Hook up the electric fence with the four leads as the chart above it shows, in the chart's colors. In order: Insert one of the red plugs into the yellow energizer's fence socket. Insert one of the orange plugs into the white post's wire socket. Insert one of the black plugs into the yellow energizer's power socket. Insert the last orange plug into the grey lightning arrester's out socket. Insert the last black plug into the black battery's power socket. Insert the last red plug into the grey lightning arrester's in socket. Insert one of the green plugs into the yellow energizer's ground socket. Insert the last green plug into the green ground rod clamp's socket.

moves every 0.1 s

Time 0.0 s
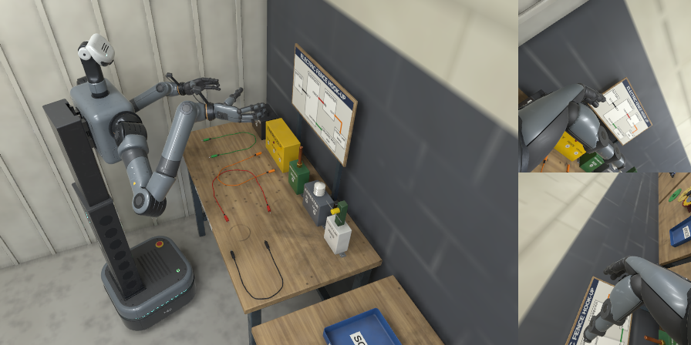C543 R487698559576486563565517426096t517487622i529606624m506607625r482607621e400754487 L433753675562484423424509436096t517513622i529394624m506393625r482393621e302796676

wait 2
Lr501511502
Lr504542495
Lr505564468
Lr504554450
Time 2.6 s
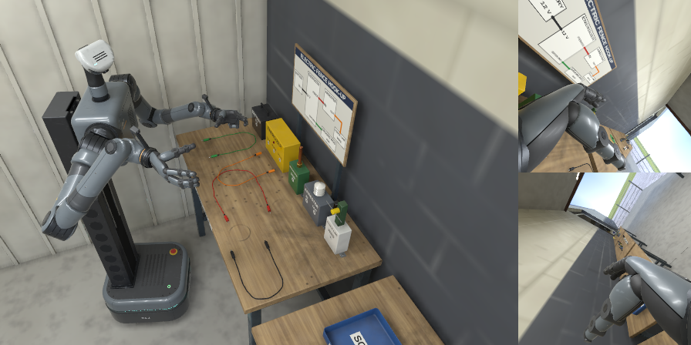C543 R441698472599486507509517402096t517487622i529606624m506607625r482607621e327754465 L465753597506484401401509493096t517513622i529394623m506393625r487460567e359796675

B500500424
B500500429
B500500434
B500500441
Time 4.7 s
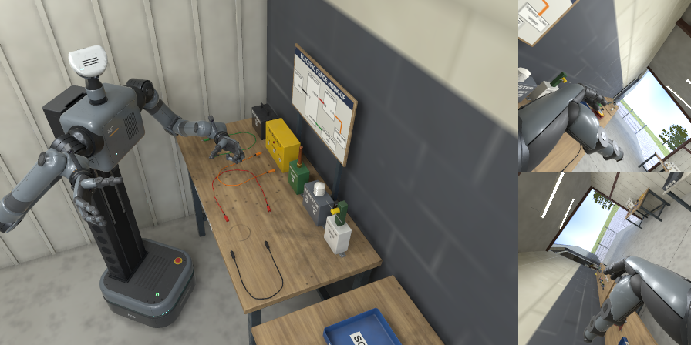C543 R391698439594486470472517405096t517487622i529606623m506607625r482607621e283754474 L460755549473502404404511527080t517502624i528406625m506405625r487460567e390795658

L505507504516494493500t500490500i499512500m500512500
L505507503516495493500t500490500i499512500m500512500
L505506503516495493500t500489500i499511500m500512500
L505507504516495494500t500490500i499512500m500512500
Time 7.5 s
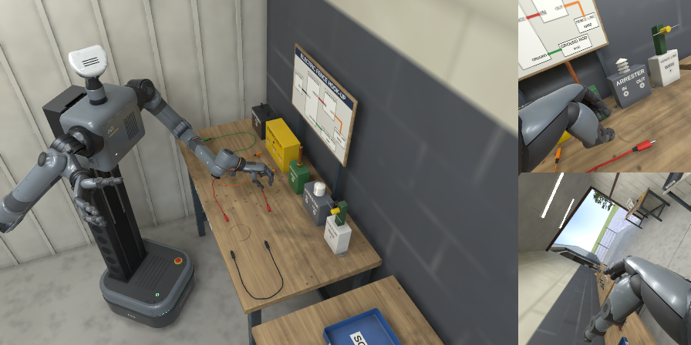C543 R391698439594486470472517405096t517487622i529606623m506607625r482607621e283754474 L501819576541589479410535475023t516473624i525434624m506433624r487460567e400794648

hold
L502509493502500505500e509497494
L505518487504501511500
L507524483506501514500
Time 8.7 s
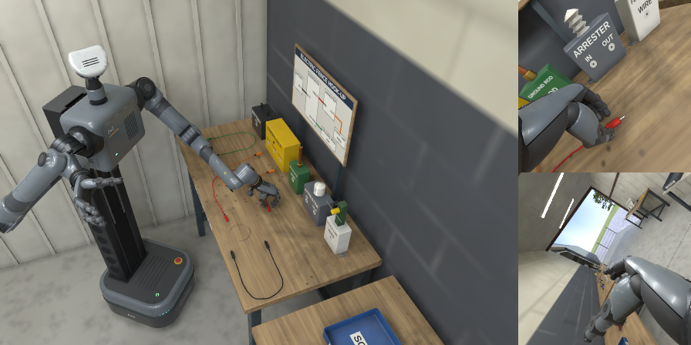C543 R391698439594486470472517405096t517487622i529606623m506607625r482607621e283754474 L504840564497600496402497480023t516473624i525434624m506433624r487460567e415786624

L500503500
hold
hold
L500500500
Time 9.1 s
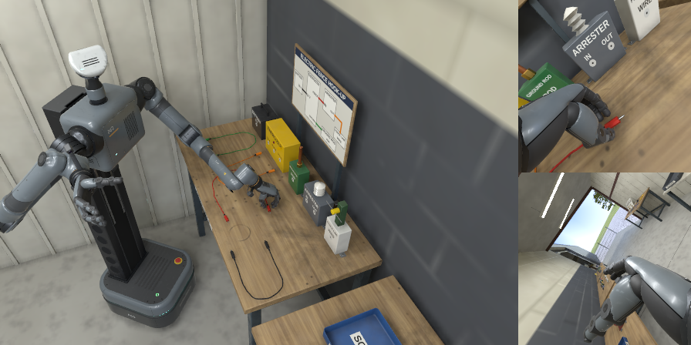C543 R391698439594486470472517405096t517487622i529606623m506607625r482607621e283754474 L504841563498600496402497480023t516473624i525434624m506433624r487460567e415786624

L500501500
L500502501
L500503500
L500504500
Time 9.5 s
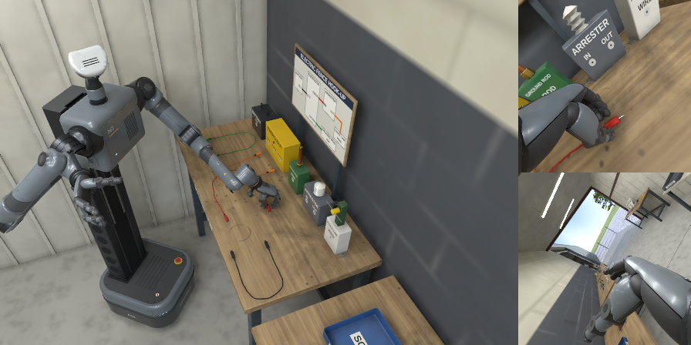C543 R391698439594486470472517405096t517487622i529606623m506607625r482607621e283754474 L504842564498600496402497480023t516473624i525434624m506433624r487460567e415786624

L500503500
L500503500
L500504500
L500505500
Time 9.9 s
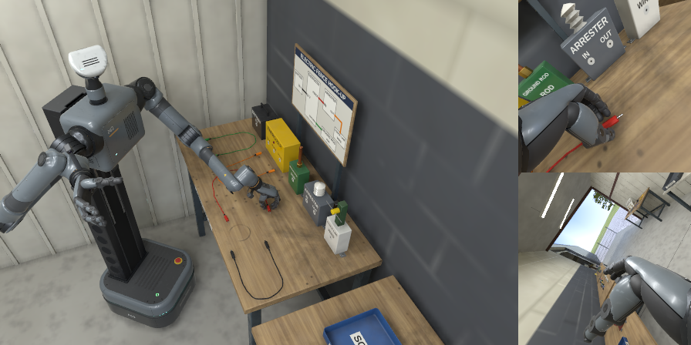C543 R391698439594486470472517405096t517487622i529606623m506607625r482607621e283754474 L505843563498600496402497480022t516473624i525434624m506434624r487460567e415786623

L500500500m500500501
Li500499501
Lm500500501
hold
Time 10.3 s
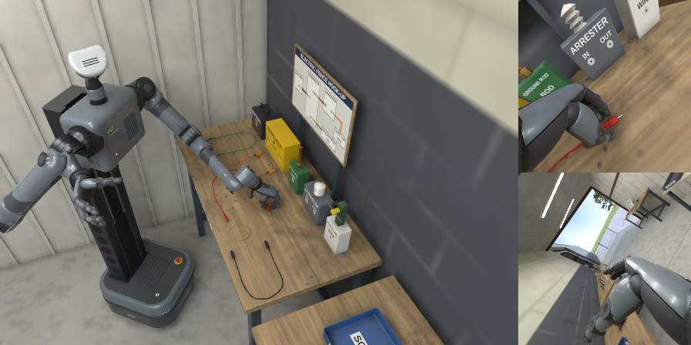C543 R391698439594486470472517405096t517487622i529606623m506607625r482607621e283754474 L505843563498600496402497480022t516473624i525434625m506434625r487460567e415786623

Li500499500
hold
Lm500499500
L500502500501499500500
hold
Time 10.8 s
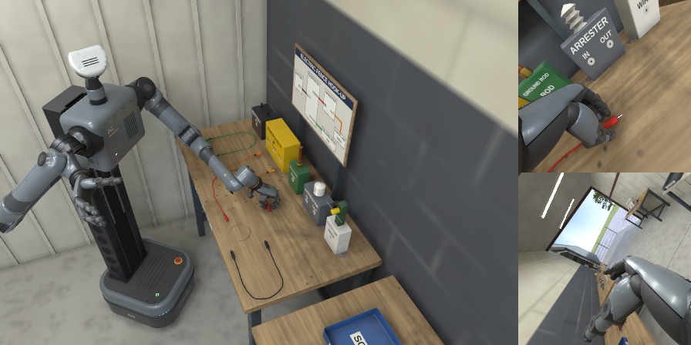C543 R391698439594486470472517405096t517487622i529606623m506607625r482607621e283754474 L505843563498600496402497480023t516473624i525433625m506434624r487460567e415786623

hold
L499503501499500500500t500496500i500503500m500502500
L499503501499500499500t500494500i499506500m500505500
hold
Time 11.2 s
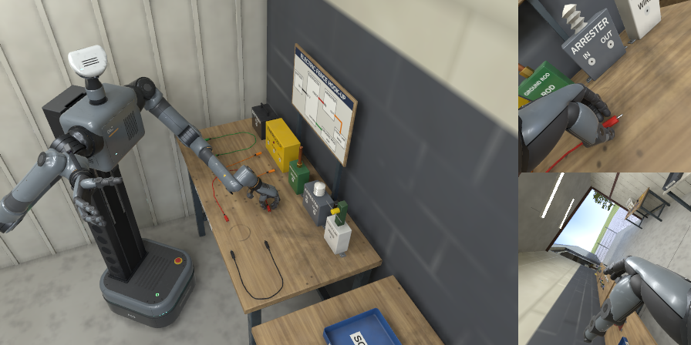C543 R391698439594486470472517405096t517487622i529606623m506607625r482607621e283754474 L505843563500600496402499480019t516470624i525434625m506435624r487460567e414786623

Lt500495500i499507500m500505500
Lt500495500i499507500m500505500
Lt500494499i499507499m500505500
L500504501t500498499i500505499m500501500
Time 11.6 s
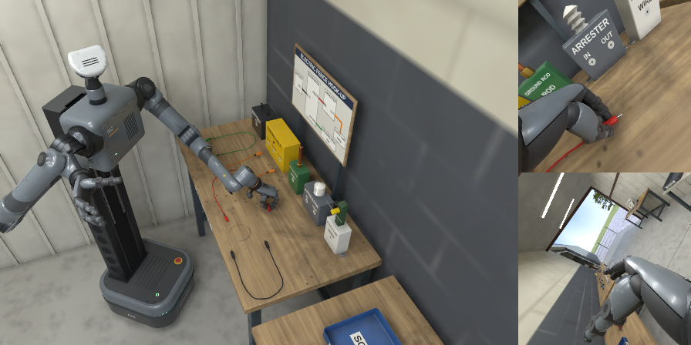C543 R391698439594486470472517405096t517487622i529606623m506607625r482607621e283754474 L504843563500600496402499480010t516467624i525440626m506440625r487460567e414786623

Lt502483494i499510496m500506496r500500499
Lt504468486i499516493m500513493r500500497
Lt507458478i498522490m500518490
Lt507460478r500500497
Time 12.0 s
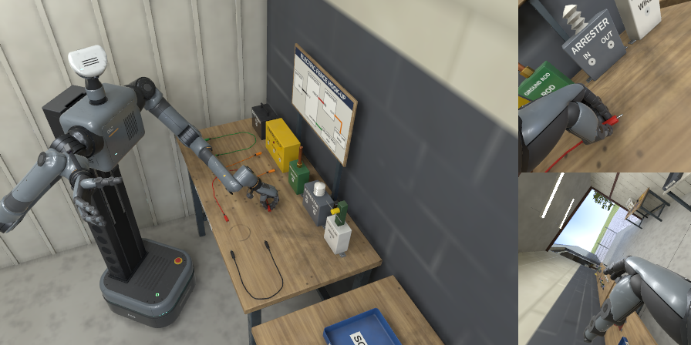C543 R391698439594486470472517405096t517487622i529606623m506607625r482607621e283754474 L505843563500600496402499480006t516465623i525442625m506441624r487460564e414786623

Lt507461479m500518490r500500497
Li498522490r500500497
Lr500500497
hold
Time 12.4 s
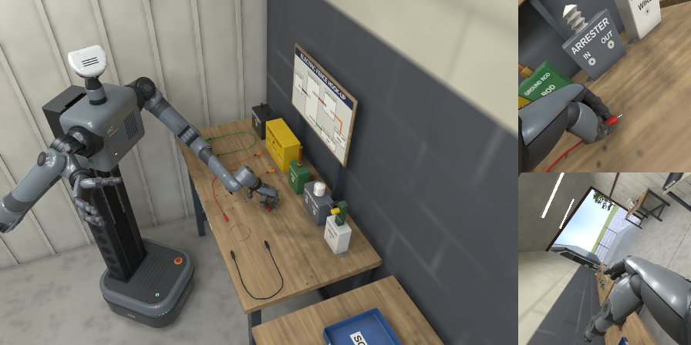C543 R391698439594486470472517405096t517487622i529606623m506607625r482607621e283754474 L504843563500600496402499480006t516464623i525442625m506441624r487460561e414786623

Lr500500497
L500501501
L499491502499499499500
L499480504498497498500r500499498
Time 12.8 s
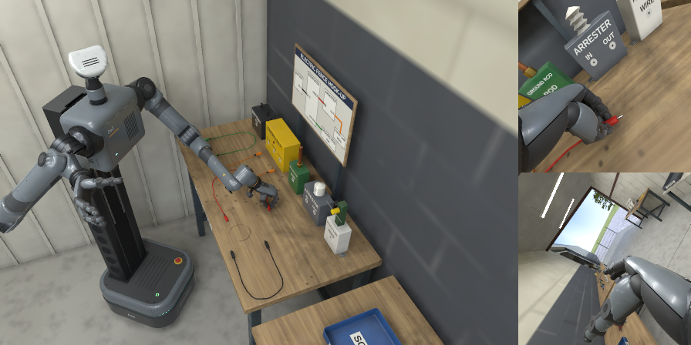C543 R391698439594486470472517405096t517487622i529606623m506607625r482607621e283754474 L504840564501600495402499478006t515464623i524442625m506441624r487460558e414787624

L496473511496493494500t507468484i498519492m500516492
L493473518495489490500t506472488i499516494m500513494
L492476523494486489500t507470486i499517493m500514493r500498499
L493476522493486488500t507467484i498519492m500516492
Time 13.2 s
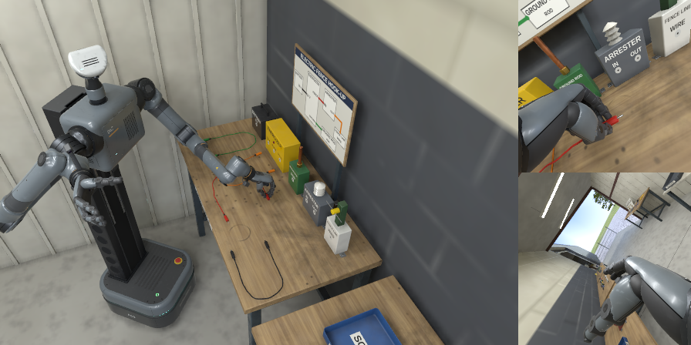C543 R391698439594486470472517405096t517487622i529606623m506607625r482607621e283754474 L502829572516598488408510462006t516464623i525441625m506441624r487458556e409791632

L494477522493486488500t507463480i498521490m500518490
L493478521494486489500t507462479i498522489m500519489
L493479522494485490500e486506513
L492481524494485490500t508462479i498522490m500519490e487506512
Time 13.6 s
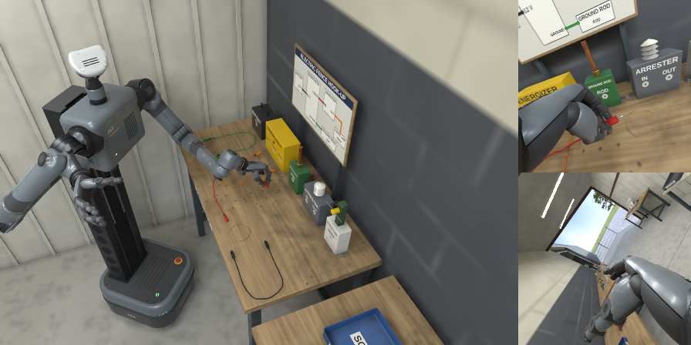C543 R391698439594486470472517405096t517487622i529606623m506607625r482607621e283754474 L500819581535592484421519442005t515464623i524442625m506441624r486457556e402795638

L492485526494484492500e487506508
L492489528494483495500e488506504
L493492528494482497500e489505501
L493495529494482498500e490504499
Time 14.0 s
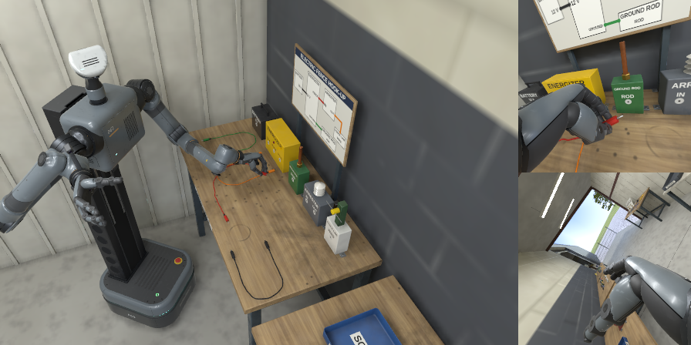C543 R391698439594486470472517405096t517487622i529606623m506607625r482607621e283754474 L497814593545588485440518422005t515464623i524442625m506441624r486457556e396798641

L493497529494482500500e491504499
L493498530494482501500t508465482i498521491m500518491e493503498
L493500530493482502500t509464481i498521490m500518490
L493502530493482503500t508467484i498519491m500517491
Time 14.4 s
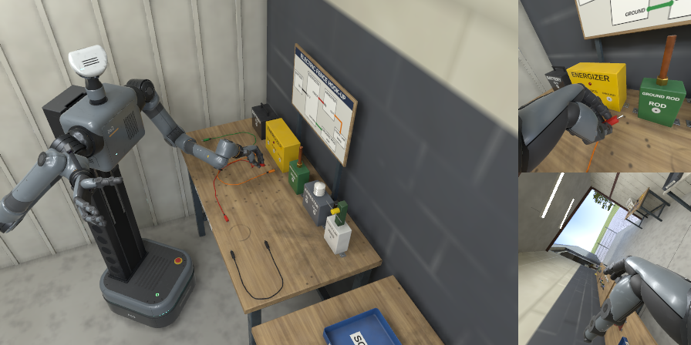C543 R391698439594486470472517405096t517487622i529606623m506607625r482607621e283754474 L494814607547587489463508407005t516464623i524442625m506442624r486457556e392799641

L493503529492483504500t507471487i499517493m500514493
L493504529492483505500
L494506528492484506500t506472488m500513494
L495507528491485507500i499516493
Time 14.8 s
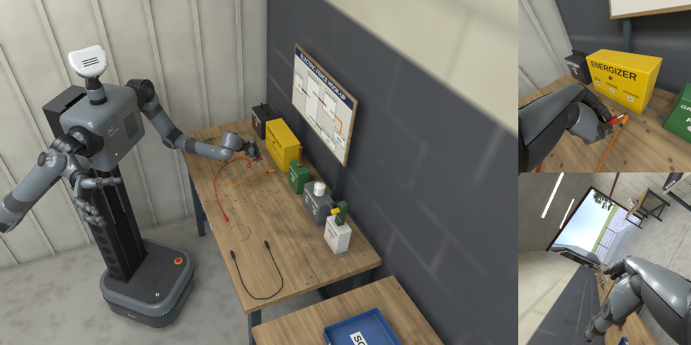C543 R391698439594486470472517405096t517487622i529606623m506607625r482607621e283754474 L491817619543590488487493401006t517464623i524442625m506442624r486457556e390800638

L495509526489487508500m500512494
L495510524487488508500e504498504
L496512522487490509500e507497511
L497512522487491510500t505470486i499517493m500513493e507497506
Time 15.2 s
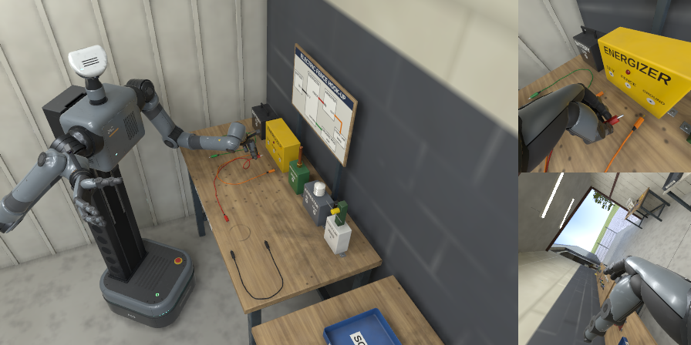C543 R391698439594486470472517405096t517487622i529606623m506607625r482607621e283754474 L489821629533591477505474404006t517464623i524442625m506443624r486457556e392799639

L497513522486491510500t505472487i499516493m500512494e506498500
L496513521486491510500
L496513521486491509500
L496512520487491509500
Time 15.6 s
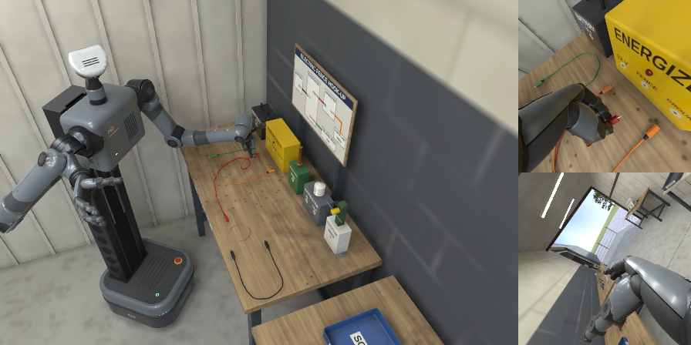C543 R391698439594486470472517405096t517487622i529606623m506607625r482607621e283754474 L487827637525589462523456413005t517464623i525442625m506443624r486457556e394799639

L497510517489493508500
L498507512493496505500
L499503506497498502500
hold
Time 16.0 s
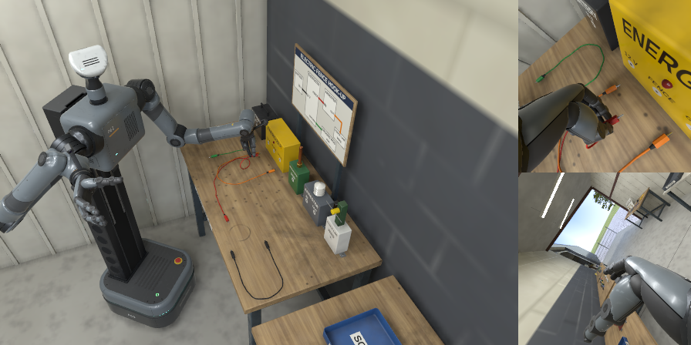C543 R391698439594486470472517405096t517487622i529606623m506607625r482607621e283754474 L487830641521587455531450419005t517464623i525442625m506443624r486457556e396798639

hold
hold
hold
hold
L501501501
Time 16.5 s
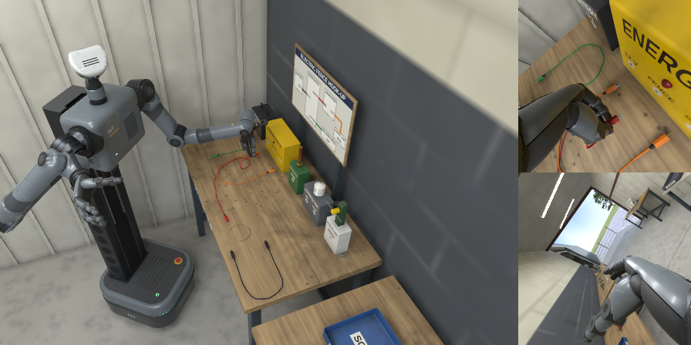C543 R391698439594486470472517405096t517487622i529606623m506607625r482607621e283754474 L486830641521587455531451419005t517464623i525442625m506443624r486457556e396798639

L508501503499498501500t504472488
L517501506498496502500
L525502508498494503500
L529502510498494503500t505468485i499518493m500514493
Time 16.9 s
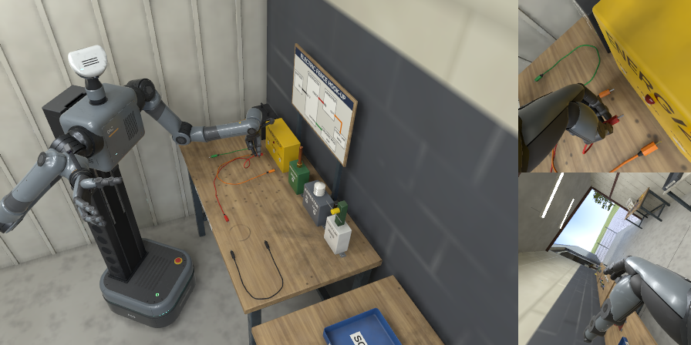C543 R391698439594486470472517405096t517487622i529606623m506607625r482607621e283754474 L494830644521586454538450422005t517464623i524442625m506443624r486457556e404794638

L527501510t505465482i498520492m500515492
L521500509500498500500t506462479i498522490m500517490
L514499507500499500500
L509499504
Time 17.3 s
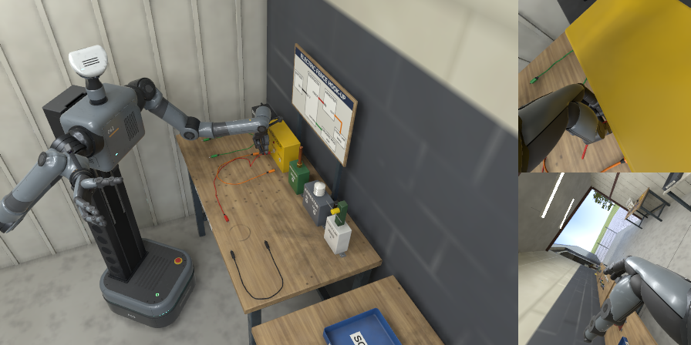C543 R391698439594486470472517405096t517487622i529606623m506607625r482607621e283754474 L503831647520586454540449424005t516464623i524442625m506443624r486457556e413787639

L507500503t506465481i498520490m500516491
L505500502t505471487i499517493m500513494
L504500501t505473488i499516493m500512494
L503500501
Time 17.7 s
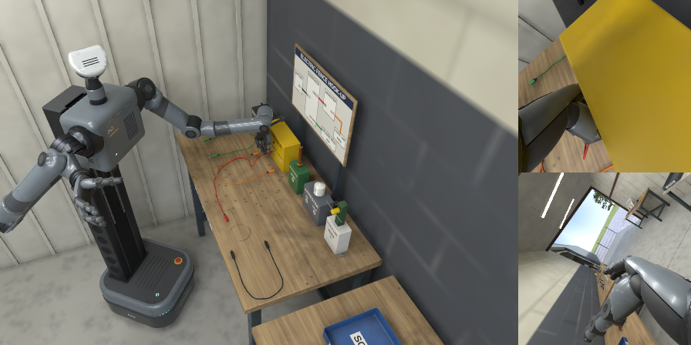C543 R391698439594486470472517405096t517487622i529606623m506607625r482607621e283754474 L505831648521586454540449424005t516464623i524442625m506442624r486457556e415785639

hold
Lt506469485i499518492m500514492
Lt506465482i498520491m500516491
Lt507462479i498522490m500518489
L502500501
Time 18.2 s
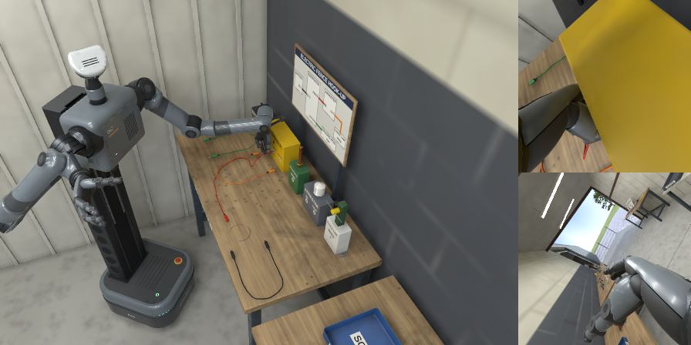C543 R391698439594486470472517405096t517487622i529606623m506607625r482607621e283754474 L505831648521586454540450424005t516464623i524442625m506442624r486457556e416785639

L504500502
L507499503m500518490
L509499503500500499500
L510499503
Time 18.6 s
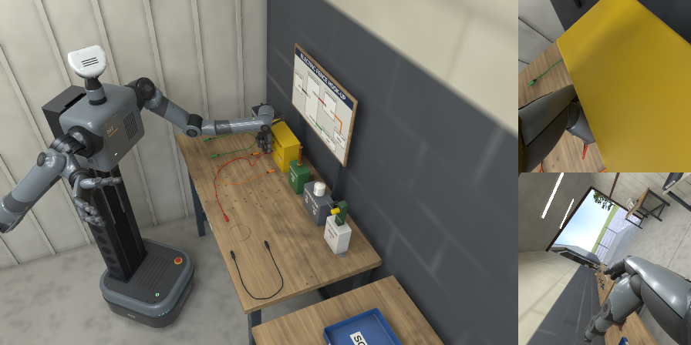C543 R391698439594486470472517405096t517487622i529606623m506607625r482607621e283754474 L506831648520586454540450424005t515463623i524442625m506442624r486457556e417784640

L508500502
hold
hold
hold
L509499502501500498500t510463480m500520489
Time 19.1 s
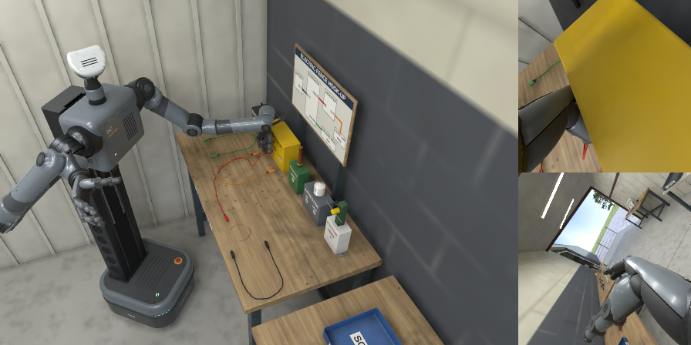C543 R390698439594486470472517405096t517487622i529606623m506607625r482607621e283754474 L506831649520586454540450424005t514463623i524442625m506441624r486457556e418783640

hold
L510499502t508463479i498521490m500519490
hold
hold
